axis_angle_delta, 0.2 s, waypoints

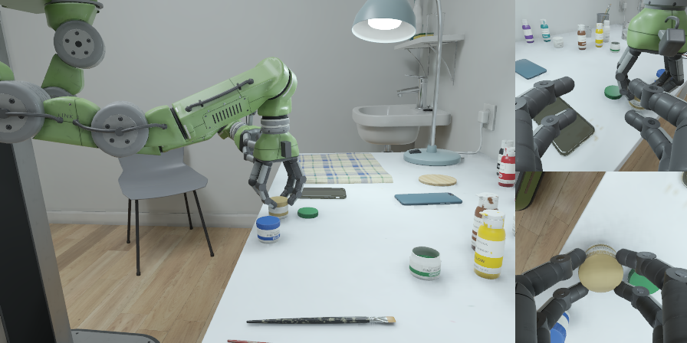R 596 50 40, 0 0 -100, 82 57 1, 28, tips 20 -21 145, 18 22 146, -18 21 145, -18 -21 145. L 574 197 113, 68 -71 -21, -72 -69 0, 52, tips 18 34 146, 18 -34 147, -18 -34 147, -18 34 146. Camera 692 -710 309, -17 95 -26, 98 17 -5

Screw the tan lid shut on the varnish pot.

right position: -0.1 -0.1 -0.4; rotation: -0.72 0.40 0.56 0.4; gripper: 4.7; thumb: -0.2 -1.1 0.1; index: 0.0 1.0 0.0; middle: 0.0 1.1 0.1; ring: 0.0 -1.0 0.1
left position: 0.0 0.0 0.0; rotation: 0.03 0.10 -0.99 0.9; gripper: 5.2; thumb: 0.0 0.0 0.0; index: 0.0 0.0 0.0; middle: 0.0 0.0 0.0; ring: 0.0 -0.1 0.0
